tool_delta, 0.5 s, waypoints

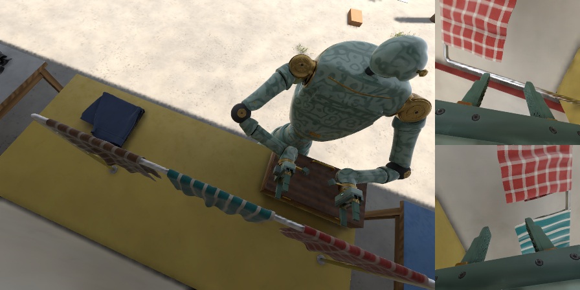R 308 785 140, -35 -26 -90, 9 -97 24, 61. L 569 791 36, -36 -25 -90, -8 97 -24, 61. Base. Camera 1073, 6 92 40, 100 -6 0

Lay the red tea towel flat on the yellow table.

R531492630441499500500 L512500636559500500500 B500500500
